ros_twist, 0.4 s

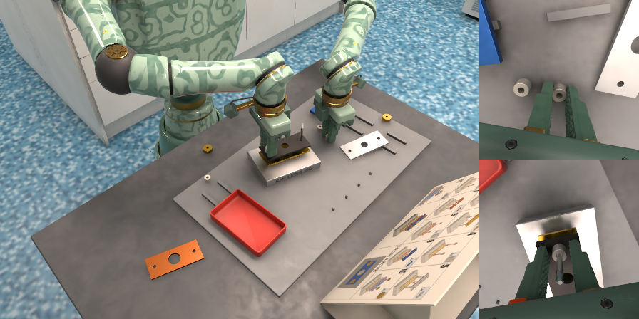R 505 -28 968, 0 1 -100, -99 15 1, 25. L 512 165 904, 1 1 -100, 99 -16 1, 15. Base. Camera 1038 -434 1668, -57 35 -74, 54 84 -2

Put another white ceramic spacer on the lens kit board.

right_twist: {linear: {x: 0.001, y: 0.000, z: 0.000}, angular: {x: 0.00, y: 0.00, z: -0.02}}
right_gripper: {position: 0.007}
left_twist: {linear: {x: 0.000, y: 0.000, z: -0.002}, angular: {x: 0.00, y: 0.00, z: 0.00}}
left_gripper: {position: 0.027}
cmd_vel: {linear: {x: 0.000, y: 0.000}, angular: {z: 0.000}}
